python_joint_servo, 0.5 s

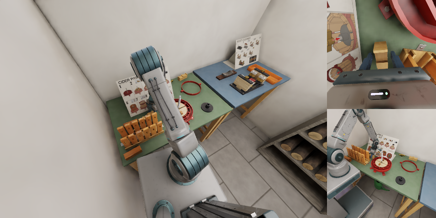R joints -16 45 -17 113 44 35 31, 503 55 34, -8 19 -98, -92 -39 0, 53. Torso joints 561. Base. Camera -6 127 764, 57 -19 -80, -32 -95 0
arm.servo_j([-0.272, 0.789, -0.304, 1.978, 0.760, 0.618, 0.544])
arm.gripper.move(0.053)
torso.move(0.561)
base.move(0.000, 0.000, 0.000)

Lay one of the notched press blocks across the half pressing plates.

arm.servo_j([-0.272, 0.790, -0.304, 1.976, 0.757, 0.619, 0.541])
arm.gripper.move(0.023)
